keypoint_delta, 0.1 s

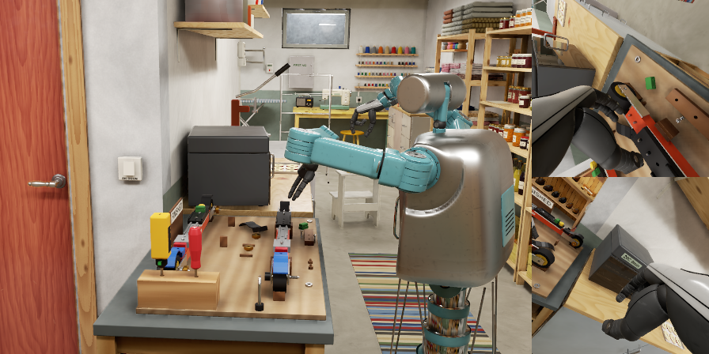R 365 277 2135, -17 98 6, -93 -18 31, 21, tips 15 22 125, 15 72 126, 6 44 74. L 106 458 1845, -47 82 -34, 14 -31 -94, 68, tips 15 -7 124, 23 -92 125, 6 -87 125. Base. Camera 1495, 0 21 98, 100 -1 0

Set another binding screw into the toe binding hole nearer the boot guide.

R500500500504501498496499501t500500500i500500500m500500500 L495509476523535542531508507t500488500i501512500m500512500 B500500500
